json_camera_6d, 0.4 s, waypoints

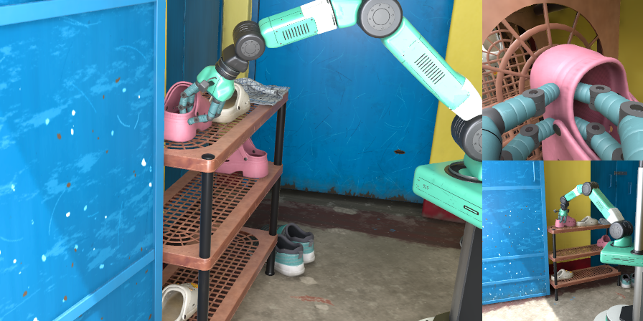R -123 -113 1715, -56 67 49, -72 -68 10, 7, tips 19 -10 146, 18 13 147, -18 12 147, -18 -12 146. Camera 1231, 5 -94 -34
{"arm": {"position": [-0.123, -0.113, 1.715], "rotation": [-0.402, 0.292, -0.868, -0.723, -0.683, 0.105], "gripper": 0.007, "thumb": [0.019, -0.010, 0.146], "index": [0.018, 0.013, 0.147], "middle": [-0.018, 0.012, 0.147], "ring": [-0.018, -0.012, 0.146]}}

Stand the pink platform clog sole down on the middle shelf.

{"arm": {"position": [-0.066, -0.134, 1.699], "rotation": [-0.402, 0.298, -0.866, -0.721, -0.686, 0.099], "gripper": 0.000, "thumb": [0.018, 0.002, 0.141], "index": [0.018, -0.008, 0.137], "middle": [-0.018, -0.008, 0.137], "ring": [-0.018, 0.007, 0.137]}}
